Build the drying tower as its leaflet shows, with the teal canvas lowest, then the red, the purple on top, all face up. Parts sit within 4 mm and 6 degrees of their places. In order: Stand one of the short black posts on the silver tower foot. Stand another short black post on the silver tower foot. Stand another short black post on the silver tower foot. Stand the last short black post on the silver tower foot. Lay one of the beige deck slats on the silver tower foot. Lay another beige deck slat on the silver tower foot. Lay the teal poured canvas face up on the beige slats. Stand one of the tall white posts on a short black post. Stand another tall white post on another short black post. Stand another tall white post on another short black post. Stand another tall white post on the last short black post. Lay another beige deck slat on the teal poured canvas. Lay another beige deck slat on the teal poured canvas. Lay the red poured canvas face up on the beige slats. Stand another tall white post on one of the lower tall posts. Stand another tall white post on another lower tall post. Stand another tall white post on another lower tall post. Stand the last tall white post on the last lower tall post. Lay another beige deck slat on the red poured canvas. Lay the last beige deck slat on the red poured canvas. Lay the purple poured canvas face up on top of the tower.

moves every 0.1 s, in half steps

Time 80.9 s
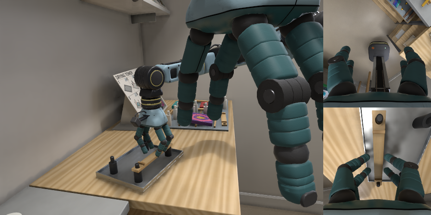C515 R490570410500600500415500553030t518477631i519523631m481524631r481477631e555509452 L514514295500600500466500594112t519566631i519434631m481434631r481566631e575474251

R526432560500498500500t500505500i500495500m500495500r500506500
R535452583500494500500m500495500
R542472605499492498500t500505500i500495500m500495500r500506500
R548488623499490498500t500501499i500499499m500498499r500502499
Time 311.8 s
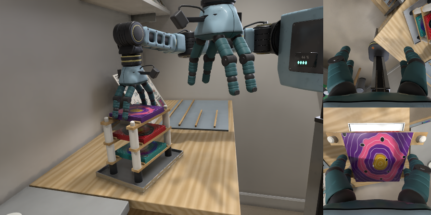C515 R478541417500600500447500415112t519427627i519574627m481573627r481427627e529495474 L526514358500600500461500592112t519566631i519434631m481434631r481566631e590473318

Ri500502499m500502499
R504494499
R504474499
R504450502
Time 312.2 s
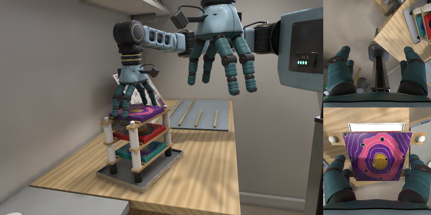C515 R478539417500600500447500415112t519426626i519575626m481574626r481426626e529495474 L526514358500600500461500592112t519566631i519434631m481434631r481566631e590473318

R512428516i500499500
R522418538
R539420573
R555430605
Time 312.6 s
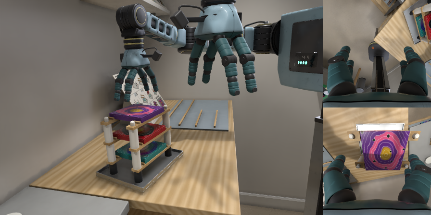C515 R481528423499600500447499415112t519426626i519574626m481574626r481426626e530492478 L526514358500600500461500592112t519566631i519434631m481434631r481566631e590473318

R568436631
R577442646
R579454650
R577472646e575498619
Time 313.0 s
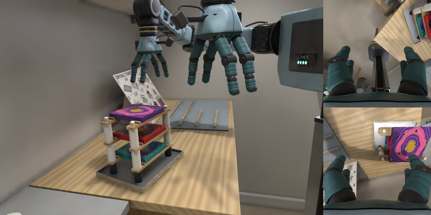C515 R492520444498600499447498415112t519426626i519574626m481574626r481426626e537491498 L526514358500600500461500592112t519566631i519434631m481434631r481566631e590473318

R565494623e572500598
R552510593
R533514557
hold
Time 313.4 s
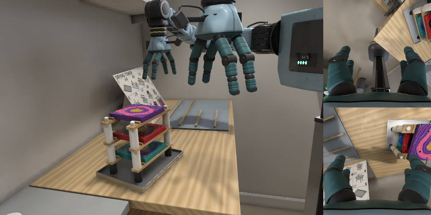C515 R499520458499600500447499415112t519426626i519574626m481574626r481426626e547491511 L526514358500600500461500592112t519566631i519434631m481434631r481566631e590473318

hold
R507502503
R506500501
hold
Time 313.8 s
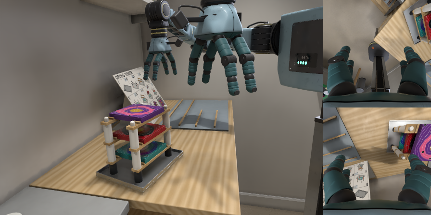C515 R499521459500600500447500415112t519426626i519574626m481574626r481426626e548491512 L526514358500600500461500592112t519566631i519434631m481434631r481566631e590473318

hold
hold
hold
hold
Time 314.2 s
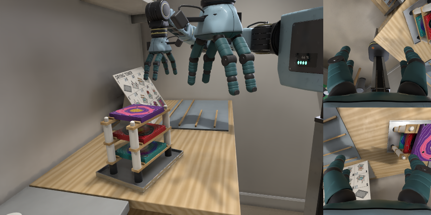C515 R499521459500600500447500415112t519426626i519574626m481574626r481426626e548491513 L526514358500600500461500592112t519566631i519434631m481434631r481566631e590473318

hold
hold
hold
hold
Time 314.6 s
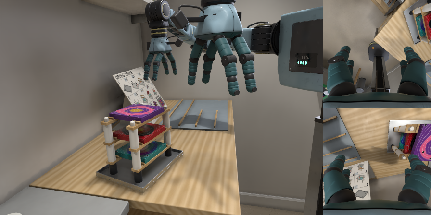C515 R499521459500600500447500415112t519426626i519574626m481574626r481426626e548491513 L526514358500600500461500592112t519566631i519434631m481434631r481566631e590473318

done
